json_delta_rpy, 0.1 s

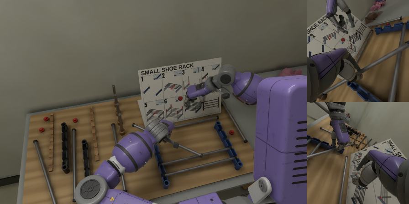R 583 -16 172, -1 0 -100, 34 94 -1, 16, tips 15 25 124, 15 68 126, 6 43 74, -10 41 66. L 492 133 91, -1 1 -100, -77 64 1, 2, tips 15 -34 124, 17 -56 126, 6 -45 63, -10 -43 56. Base. Camera 18 352 982, 60 -19 -77, -26 -96 3

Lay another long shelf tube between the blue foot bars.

{"left": {"position": {"x": -7.5, "y": -18.1, "z": -0.1}, "rotation": {"roll": -0.1, "pitch": 0.0, "yaw": 6.4}, "grip": 0.01}}
